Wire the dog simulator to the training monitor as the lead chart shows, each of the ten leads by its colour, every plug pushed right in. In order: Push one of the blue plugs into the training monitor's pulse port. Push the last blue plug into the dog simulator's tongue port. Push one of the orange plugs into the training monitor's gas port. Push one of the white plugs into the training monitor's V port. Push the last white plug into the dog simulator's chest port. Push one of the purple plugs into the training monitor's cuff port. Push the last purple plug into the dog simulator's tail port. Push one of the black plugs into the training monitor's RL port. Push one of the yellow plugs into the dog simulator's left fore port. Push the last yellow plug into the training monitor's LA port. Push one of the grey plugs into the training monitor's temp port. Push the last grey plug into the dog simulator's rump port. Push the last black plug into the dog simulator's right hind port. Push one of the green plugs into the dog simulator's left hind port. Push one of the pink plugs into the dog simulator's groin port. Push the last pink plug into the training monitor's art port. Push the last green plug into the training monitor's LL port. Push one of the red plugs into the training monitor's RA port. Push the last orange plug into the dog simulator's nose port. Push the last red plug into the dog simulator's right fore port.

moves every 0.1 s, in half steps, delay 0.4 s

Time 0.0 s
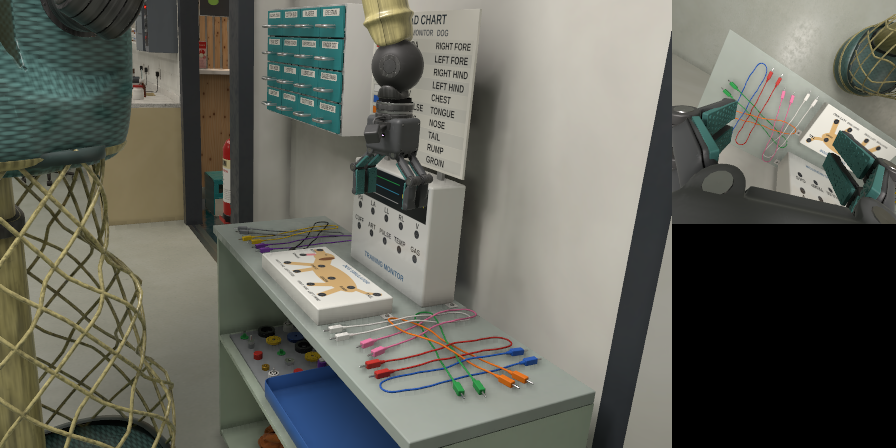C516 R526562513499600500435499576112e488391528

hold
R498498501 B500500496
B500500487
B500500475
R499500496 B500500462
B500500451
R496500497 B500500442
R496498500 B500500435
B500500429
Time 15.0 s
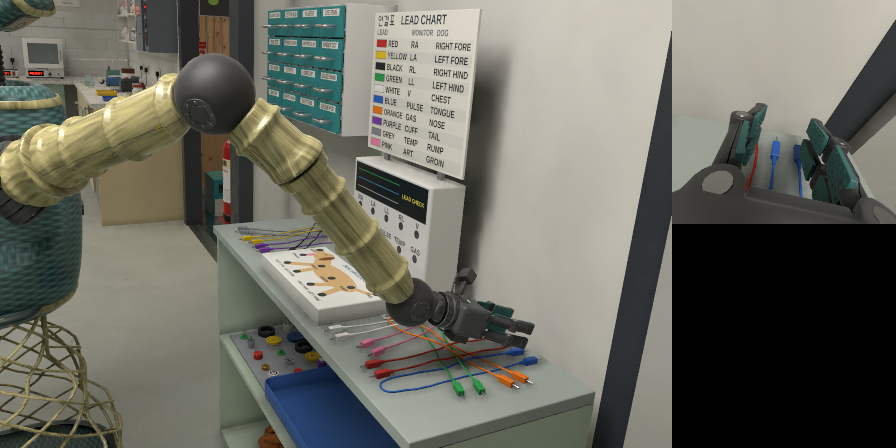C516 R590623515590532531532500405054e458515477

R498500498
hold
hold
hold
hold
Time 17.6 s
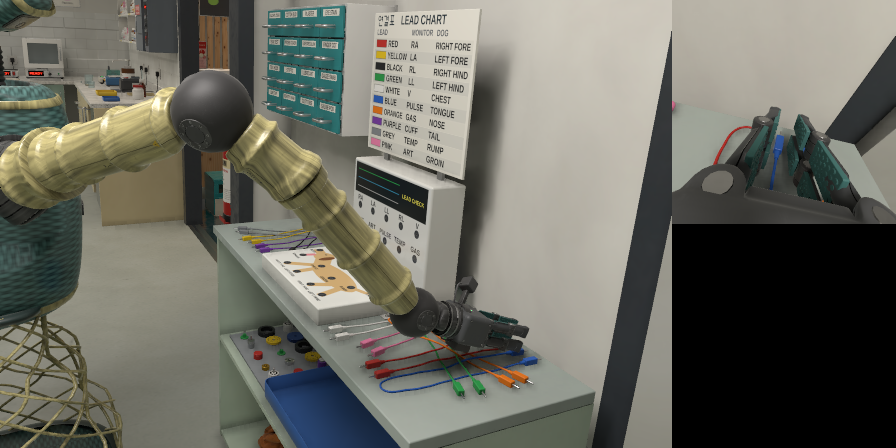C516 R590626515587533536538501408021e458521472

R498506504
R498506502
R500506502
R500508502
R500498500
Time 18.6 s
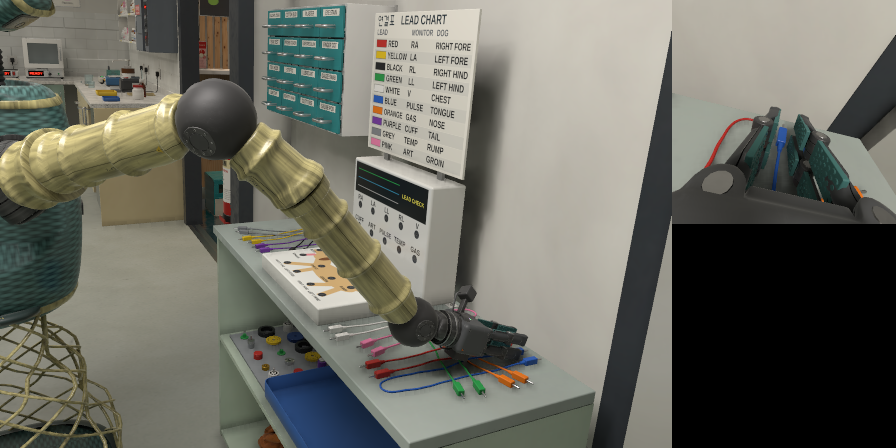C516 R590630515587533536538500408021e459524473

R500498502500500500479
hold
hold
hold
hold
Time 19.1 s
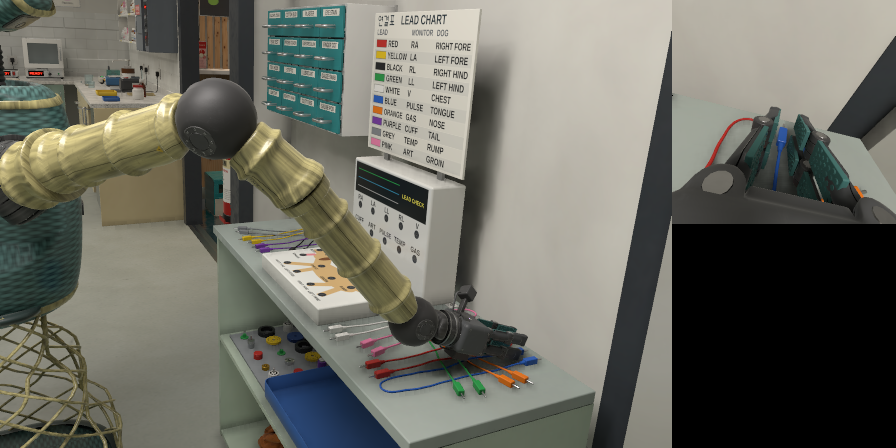C516 R590630515587533536538500408021e459523473

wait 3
R498500500
R498500498
hold
hold
R498496500498500500500
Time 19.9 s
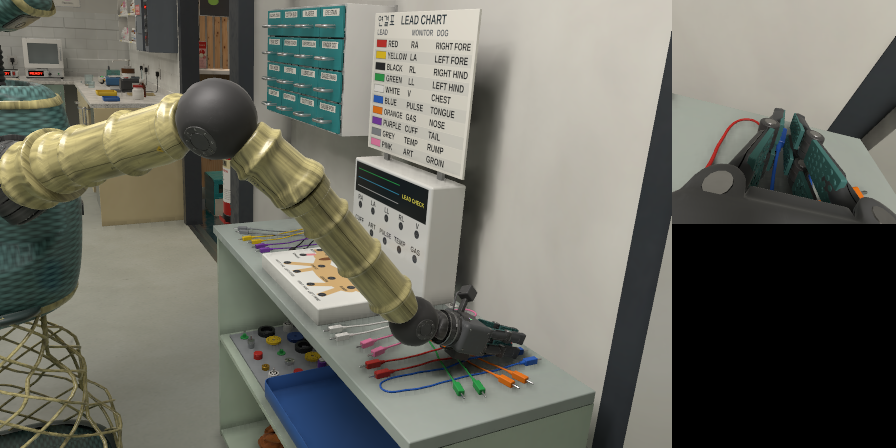C516 R590630515587533536538501408011e459523473

R490480498
R480458496
R466432491502500500500
R456416493
R448408497506498502500e448414495
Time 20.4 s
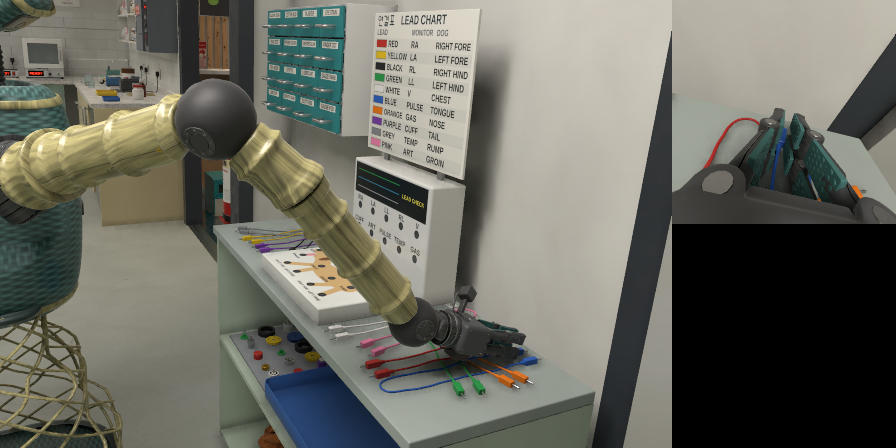C516 R589630515587533536539500408011e458522472

R442404503512498504500e450398519
R436408517514498506500e444412507
R429414531514498506500e436432485
R429426547514498506500e442446483
R433436561516498506500e450452491
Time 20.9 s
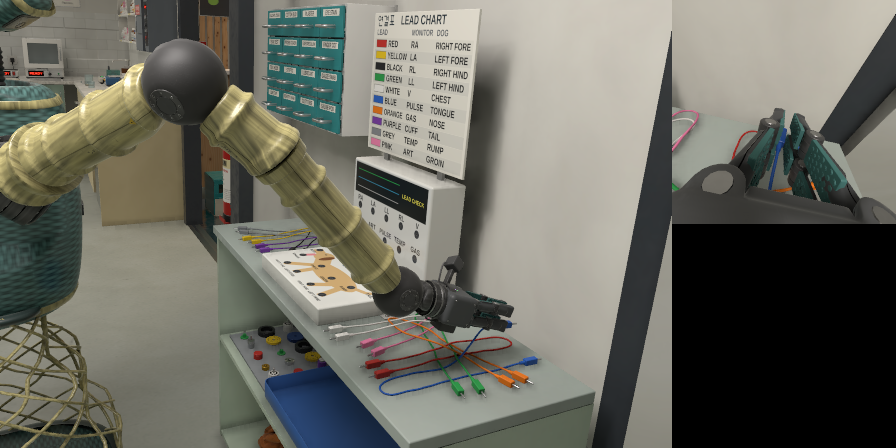C516 R578610513586533538539504408011e445501470

R437446569516498506500e458456501
R441450571516498508500e464454515
R441450579516498508500e471440550
R441450587514496506500e477430578
R441456591514496506500e479432588
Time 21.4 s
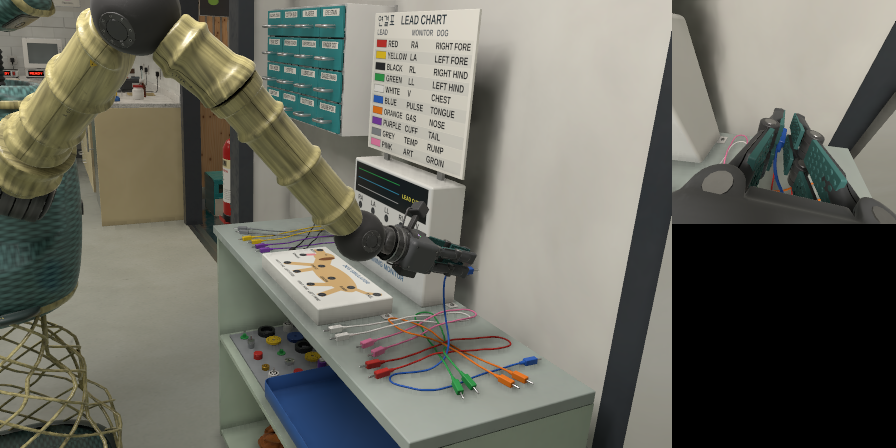C516 R559589525584532544539519410011e430484469

R441462593514498506500e481438594
R441474591514498506500e483454578
R439490587516498508500e487470552
R437508585516498508500e499486538
R435522583514498506500
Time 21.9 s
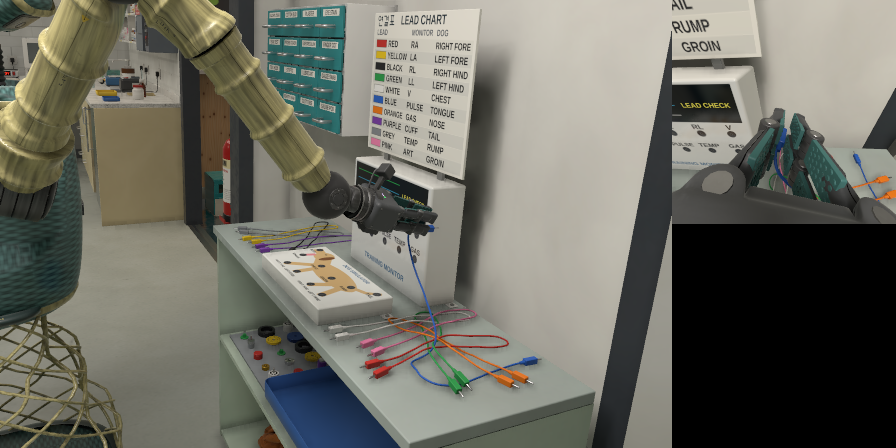C516 R545577544581531549539533414011e424469485

R437542579514498506500
R441558571516498506500
R447570563516498506500
R451574561514498506500
R459576563510498506500
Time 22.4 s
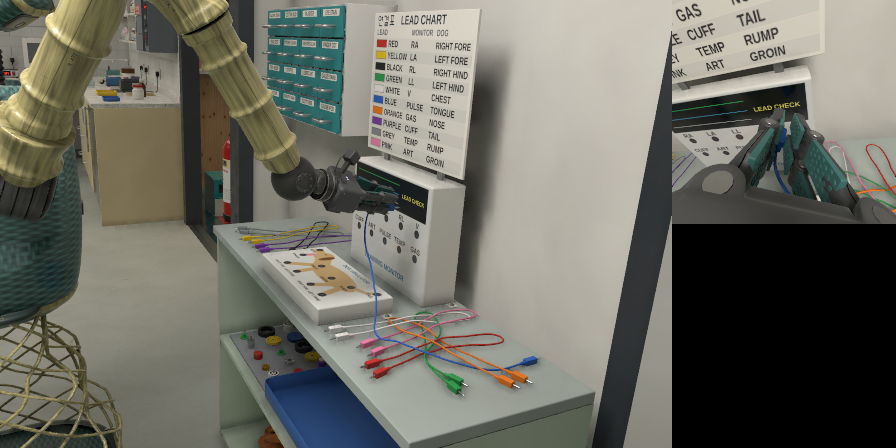C516 R527576568579529554537547420011e422461502

R475574562506498504500
R507556550504498502500
R533532535
R538512523
R530502514
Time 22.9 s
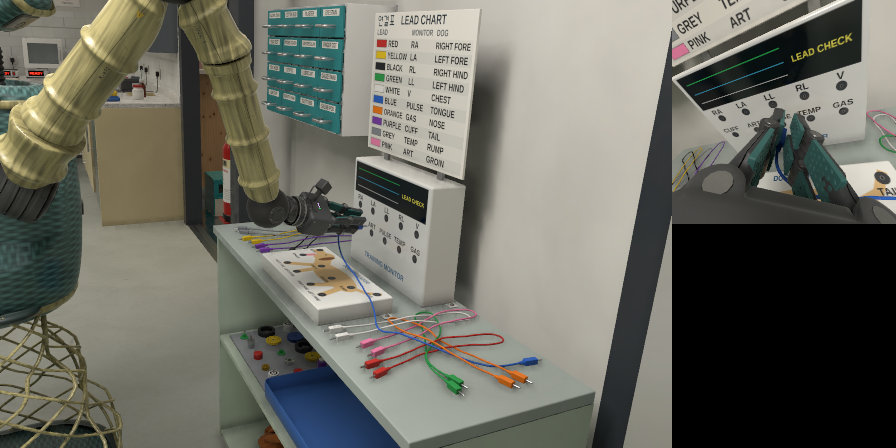C516 R513595587577527558534559427011e439470512

R520498510
R512498506
R506500502
hold
hold
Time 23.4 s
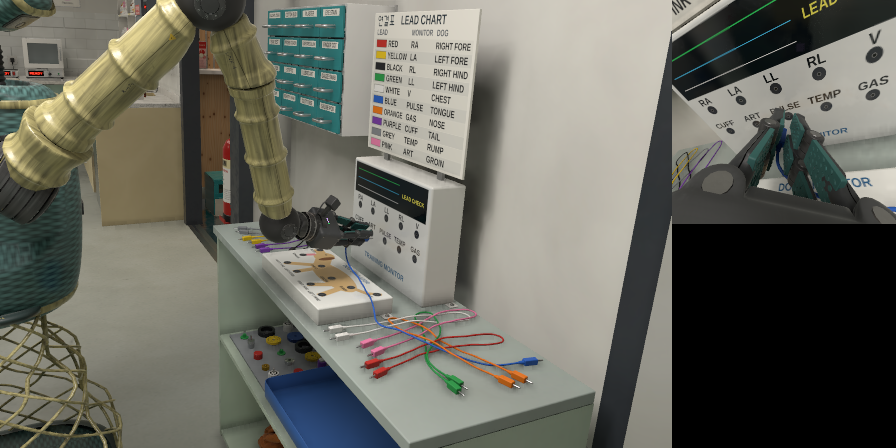C516 R520604596576526559534561429011e449479521

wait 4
R500500502
R504502502
R506504502
R508504504
R508504504
R506504502
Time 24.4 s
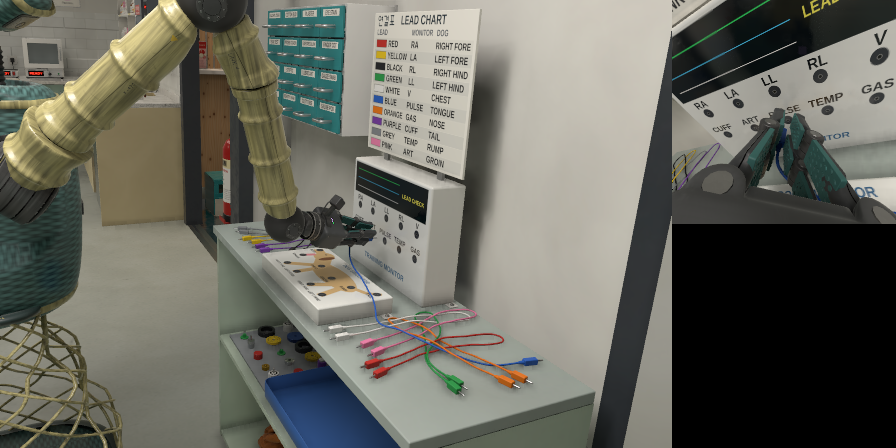C516 R521604597576526559534561429011e449479521

R506504502
R506504502500498500500
R506504502
R506502502
R504500504
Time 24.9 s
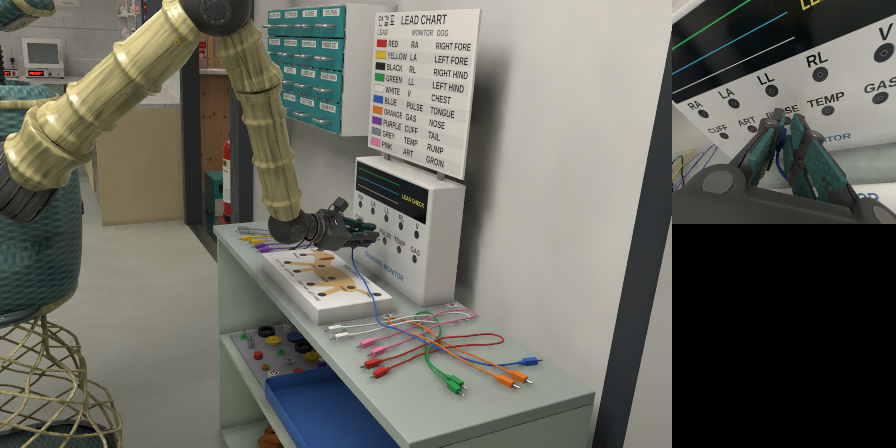C516 R523605597576526559534561429011e451481522

R504498504
R504498504
R504500502
R504500502
R504498504
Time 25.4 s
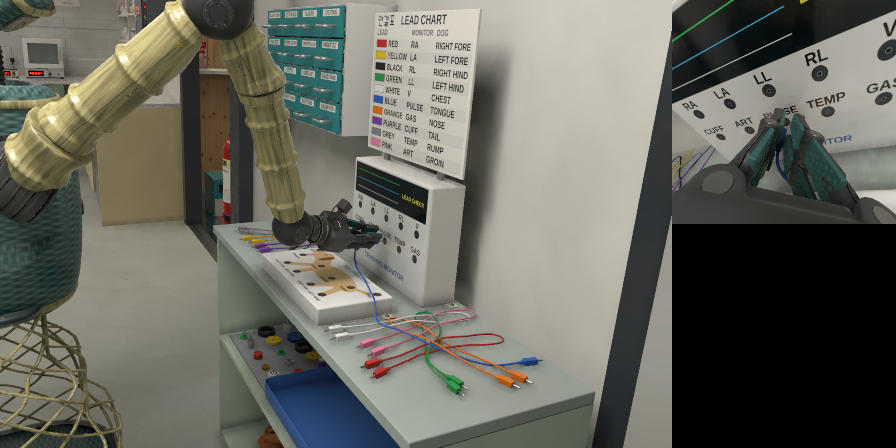C516 R525606598576526560535561429011e452482522

R504498504
R504498504
R504500504
hold
hold
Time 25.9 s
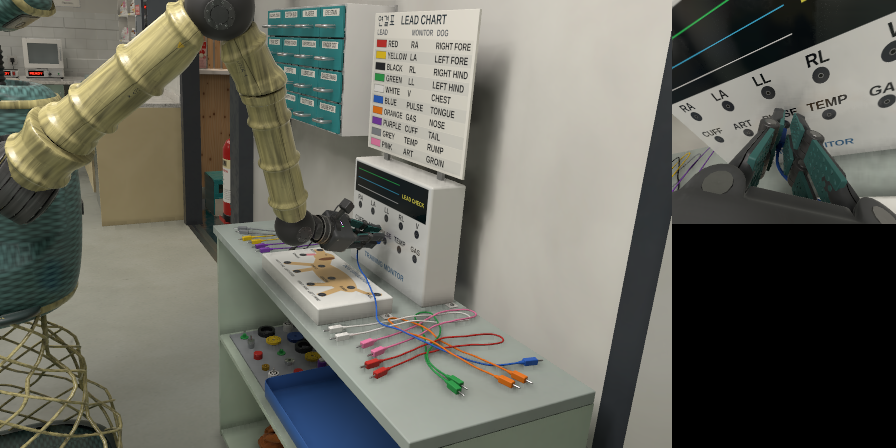C516 R526606599576527559535561429011e452482522

R502498504
R506498506
R510498508
R512498508
R514498508
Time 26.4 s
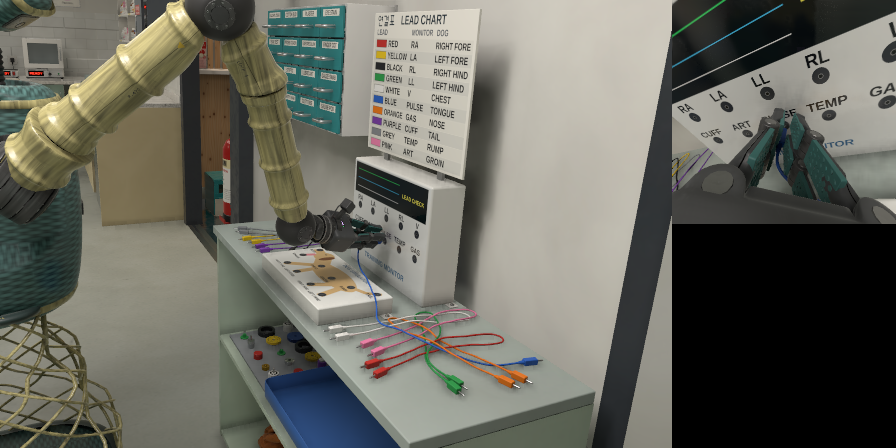C516 R527606599576526559535561429011e452482522

R516498510
R520498512
hold
R502502502500500500500
R500500502502502498500
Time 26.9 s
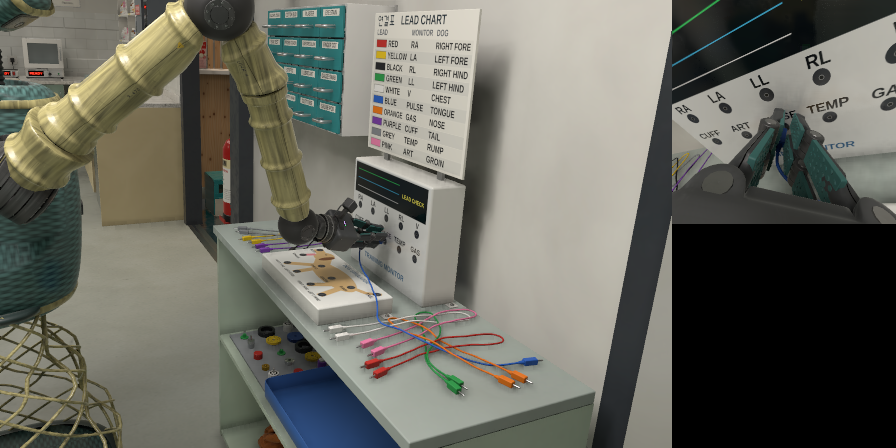C516 R528606599575527560535561429011e452482523

hold
hold
hold
R502498502
R502498504
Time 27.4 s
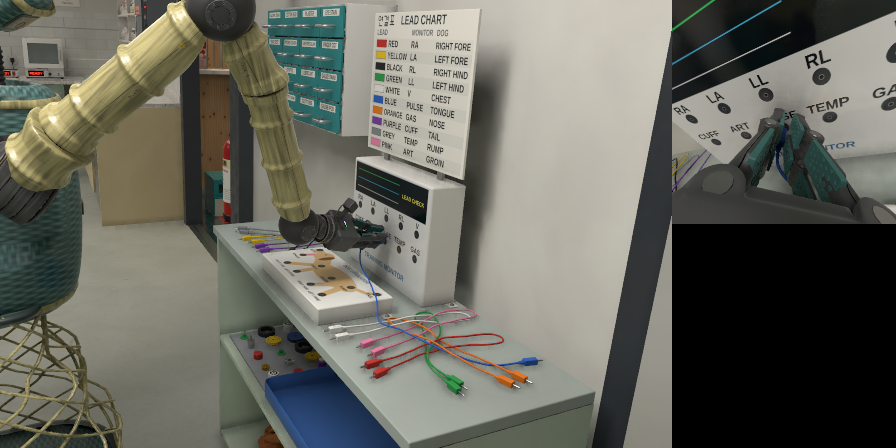C516 R528606599576527559534561429011e452482523

R500498506502504494500
R498500506504508490500
R498500508506508488500
R500502506506508488500
R502500508504506492500
R506500508
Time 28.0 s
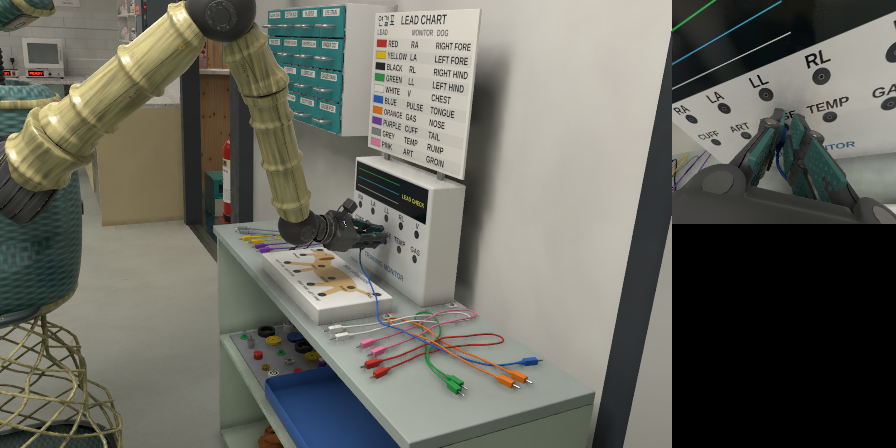C516 R528606599577526559534561428011e453483524

R510498508502500498500
R514498510
hold
R500500502500500500500
hold
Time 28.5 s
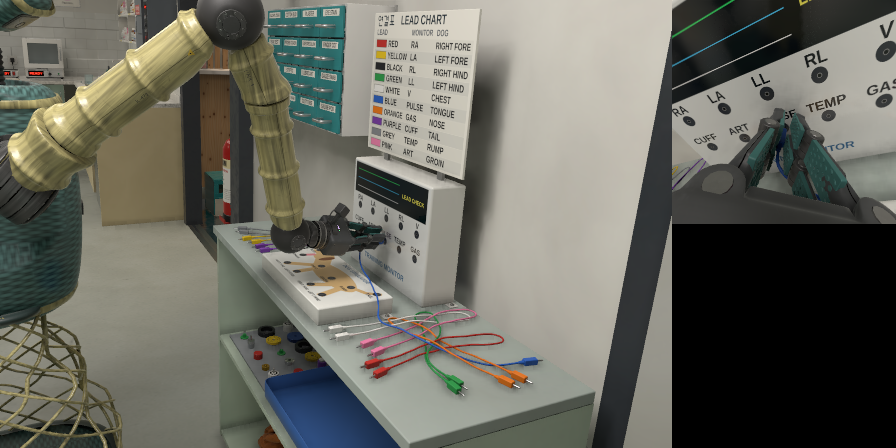C516 R527607600582518554534561428011e455486528

R500500504
hold
R500500504
hold
R502498504
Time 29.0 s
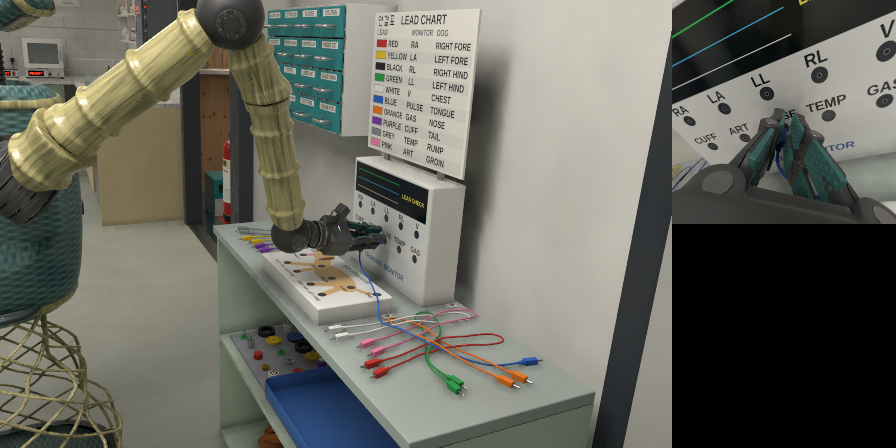C516 R527607600582518555534561428011e455486527

R502496506500496504500
R504496506498492508500
R506494504496490510500
R506494504496490512500
R506494504496490510500
R506494504496490510500
